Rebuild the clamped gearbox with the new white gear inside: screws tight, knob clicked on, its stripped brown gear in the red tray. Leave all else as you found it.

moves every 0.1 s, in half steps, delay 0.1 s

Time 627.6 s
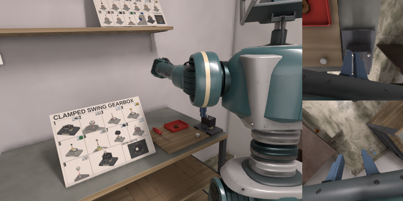C518 R656589478500600500400500504040e714513435 L574611504500600500600500508006e511530471

L500502500500618500500
L500502500502620500500
L500502500502620500500e502498500
L500502500500616500500
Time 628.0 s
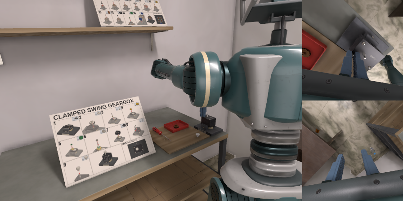C518 R656589478500600500400500504040e714513435 L574611504500600500578500437006e511531471

L500502500500618502500
L500502500500620502500
L500502500500618500500
L500502500500618500500
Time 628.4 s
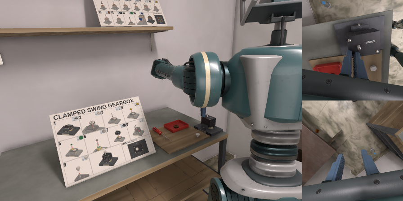C518 R656589478500600500400500504040e714513435 L574611504500600500492500400006e511531471

L500502500500618502500
L500502502500620502500e500498502
L500502502500620500500
L500502502500616500500
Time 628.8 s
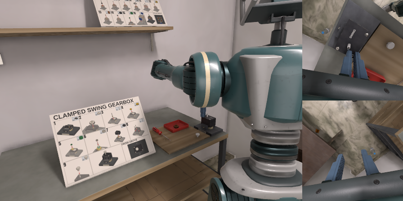C518 R656589478500600500400500504040e714513435 L574611504500600500426500433006e511531471

L500502500500618500500
L500502500500612502500
L500502500500570500500
L502502500500526500510
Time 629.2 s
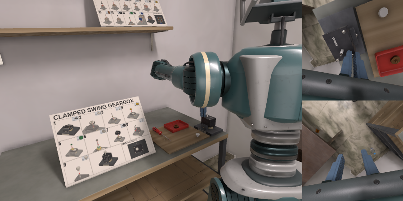C518 R656589478500600500400500504040e714513435 L574611504500600500402500517006e511532471

L502502500500504500507
hold
hold
hold
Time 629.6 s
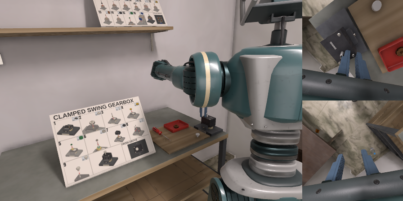C518 R656589478500600500400500504040e714513435 L574611504500600500402500522013e511532471

hold
L500476502
L502456502500490500500e500474500
L504462504500448500500e502472500
L506486502500406500500
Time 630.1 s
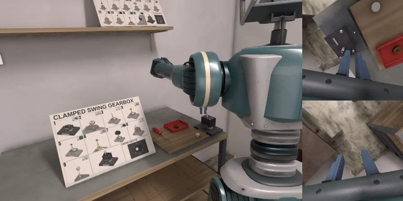C518 R656589478500600500400500504040e714513435 L574605504500600500401500515013e510530471

L506498504500384498500
L506498504500378498500
L506500504500378498500
L506500504500378500500e512490503
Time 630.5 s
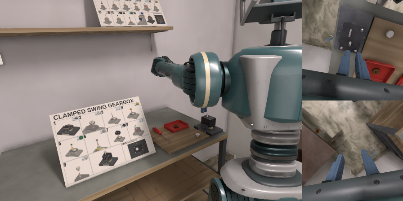C518 R656589478500600500400500504040e714513435 L576605505500600500430500428013e512528471

L506500504500380500500
L508498505500378498500
L506500506500378498500
L506500504500378500500
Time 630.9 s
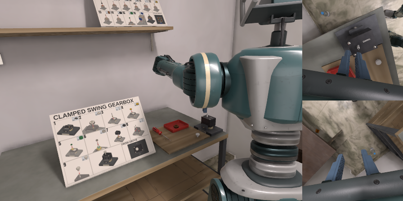C518 R656589478500600500400500504040e714513435 L577604506500600500500500400013e514527472

L506500504500378500500
L508500503500378498500e512490503
L506500504500378498500
L506500506500376500500
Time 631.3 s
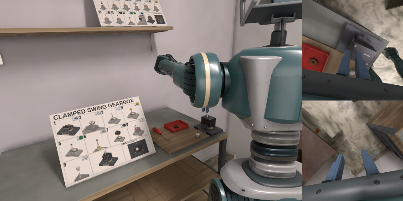C518 R656589478500600500400500504040e714513435 L579604507500600500584500446013e516525472

L508500505500378500500
L508500505500378500500
L506500504500378498500
L504500504500376498500
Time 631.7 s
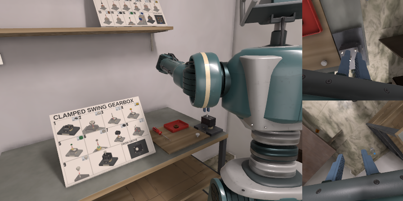C518 R656589478500600500400500504040e714513435 L580605508500600500595500531013e518525473

L504502504500378500500e510490501
L506504504500376500500
L506512502500378500500
L504518502500384500500
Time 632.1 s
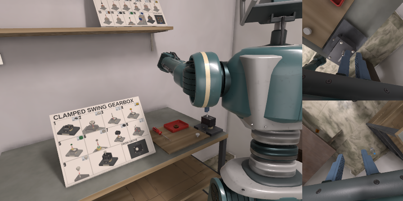C518 R656589478500600500400500504040e714513435 L581606509500600500536500593013e520524473

L502520502500404498500
L502514502500430498500e508498501
L500508500500462500500
hold
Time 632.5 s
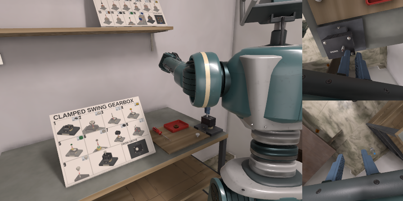C518 R656589478500600500400500504040e714513435 L582609509500600500483500599013e522524474

hold
hold
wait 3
L500502498500486500500
L500506498500476500500
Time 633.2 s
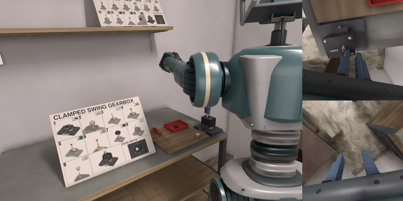C518 R656589478500600500400500504040e714513435 L582609509500600500479500598013e522524474

L500510500500482500500
L500514500500500500494
L500510500500546500500
L500504500500590500500
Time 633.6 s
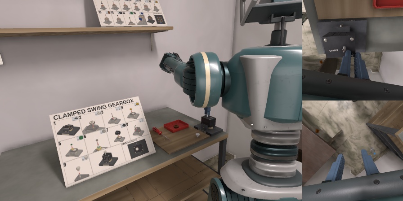C518 R656589478500600500400500504040e714513435 L582611509500600500476500597007e523524474

L500502500500612500500
L500502500500616502500
L500502500500616502497
L500502500500616500500
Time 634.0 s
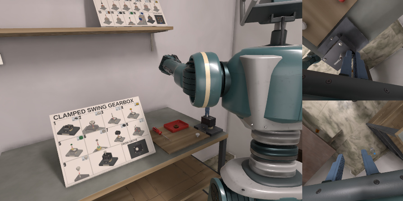C518 R656589478500600500400500504040e714513435 L582611509500600500562500579006e521527474

L500502500500618500500
L500502500500616500500
L500502500500616500500e500502500
L500502500500616500500
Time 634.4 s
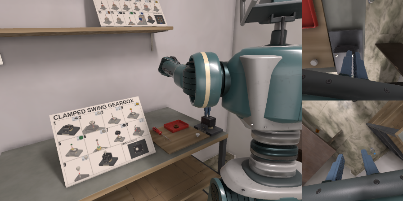C518 R656589478500600500400500504040e714513435 L582611509501600500599500516006e521529474

L500502500500616502500
L500502500500616502500
L500502500500616500500
L500502500500618500500
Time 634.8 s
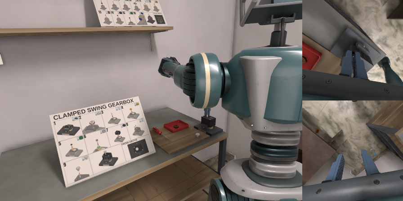C518 R656589478500600500400500504040e714513435 L581611509500600499570500428006e520530474

L500502500500616500500
L502502500500616500500e500500500
L502502500500614500500
L502502500500616500500
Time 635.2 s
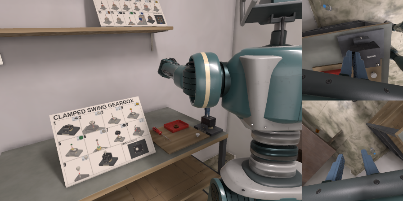C518 R656589478500600500400500504040e714513435 L581611509500600500493500400006e520531473

L502502500500616500500
L500502500500618500500
L500502500500616500500
L500502498500618500500
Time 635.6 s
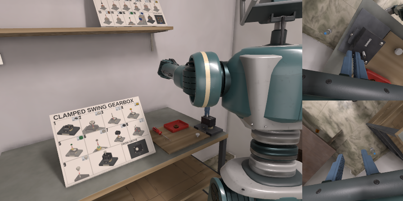C518 R656589478500600500400500504040e714513435 L581611509500600500421500439006e519532473

L500502498500618500500
L500502498500618502500e500496500
L500502498500616502500
L500502498500616502500
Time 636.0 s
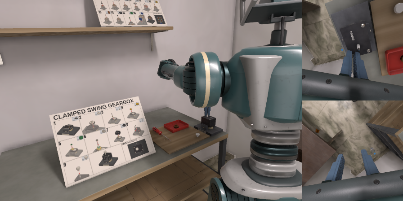C518 R656589478500600500400500504040e714513435 L582611509500600500400500510006e519532473

L500502498498616502500
L500502498500610502500
L500502498500570500500
L500500498500520500507
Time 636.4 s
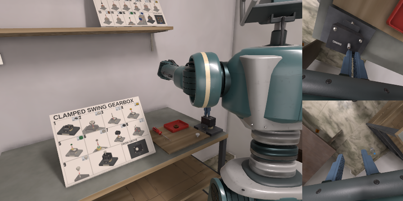C518 R656589478500600500400500504040e714513435 L582611509500600501437500577006e519533473

L500500498498458500500
L500500500498410500500
L500500502500386500500e504492502
L500500502500384500500
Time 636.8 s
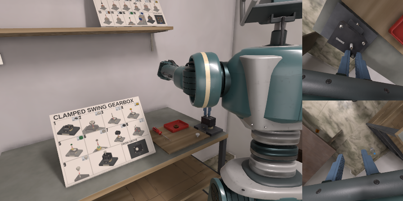C518 R656589478500600500400500504040e714513435 L582611509500600500412500548013e519533473

L500500500500382500500
L500500500500382498500
L500500500500382498500
L500500502500384500500
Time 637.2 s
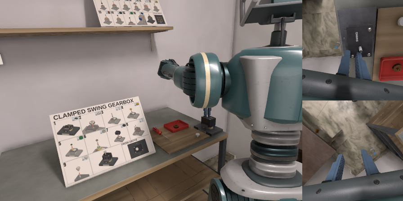C518 R656589478500600500400500504040e714513435 L581611509500600500406500466013e519532473

L502500500500384500500e502494502
L500500500500384500500
L500500500500382498500
L500500500500382498500
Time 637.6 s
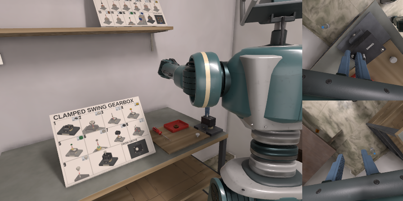C518 R656589478500600500400500504040e714513435 L582611509500600500474500404013e520532473

L500500500500384500500e500490498
L500500500500382500500
L500500500500384500500
L500500500500384500500
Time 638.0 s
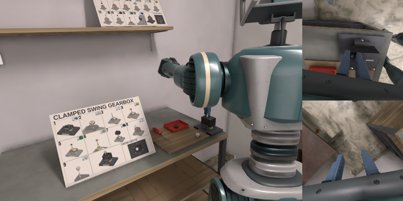C518 R656589478500600500400500504040e714513435 L582611509500600500546500411013e520530473

L500500500500384500500
L500500500500384500500e502492500
L500500500500384498500
L500500500500384498500
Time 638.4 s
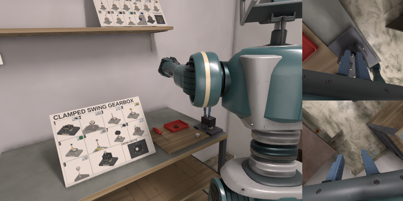C518 R656589478500600500400500504040e714513435 L582611509500600500599500485013e520529474

L500502500500382500500e504490500
L500500500500382500500
L500500500500384500500
L500500500500384500500
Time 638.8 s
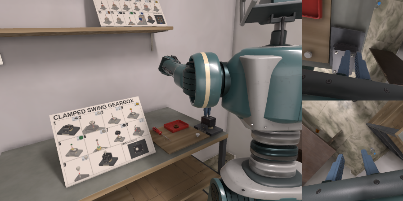C518 R656589478500600500400500504040e714513435 L582611509500600500576500565013e521528474

L500500500500384500500
L500500500500384498500
L500500500500384498500e504486500
L500500500500392500500
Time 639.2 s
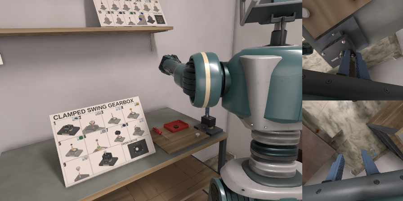C518 R656589478500600500400500504040e714513435 L581611509500600500513500599013e521527474

L502500500500428500500
hold
hold
hold
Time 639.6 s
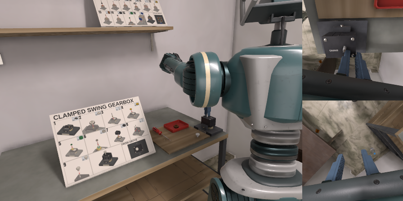C518 R656589478500600500400500504040e714513435 L582611509500600500471500596013e523525474

L500500500500548500494
L500500500500594500500
L498500500500614502500
L498500500500616502500
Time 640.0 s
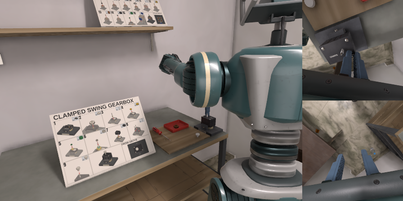C518 R656589478500600500400500504040e714513435 L582611509501600500514500599007e522526474

L500500500500616500500
L500500500500618500497
L500500500500618502500
L500500500500616502500
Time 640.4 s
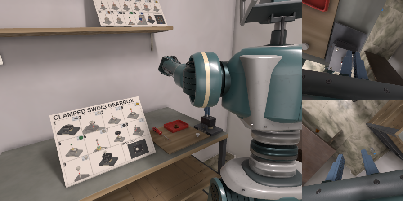C518 R656589478500600500400500504040e714513435 L582611509500600500583500555006e521528474

L500500500500618500500e500500500
L500500500500616500500
L500500500502616500500
L500500500500618500500
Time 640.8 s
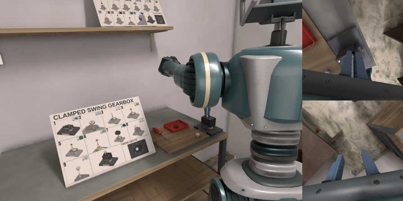C518 R656589478500600500400500504040e714513435 L581611509500600500597500474006e521529474

L500500500500618500500
L500500500500618500500
L502500500500616500500
L502500500500616500507
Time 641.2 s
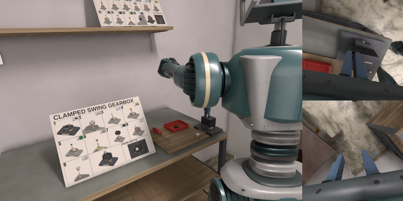C518 R656589478500600500400500504040e714513435 L581611509500600500534500406006e520531473

L502500500500616500500e500502500
L502500500500618500500
L502500500500618500500
L502500500500618500500
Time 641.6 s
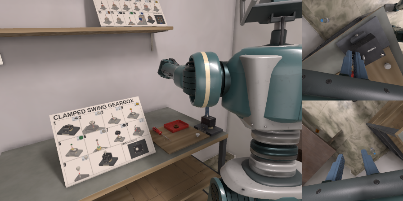C518 R656589478500600500400500504040e714513435 L581611509500600500462500408006e520531473

L502500500500616500500
L502500498500618500500
L500500498500616500500e502498502
L500500498500618500500
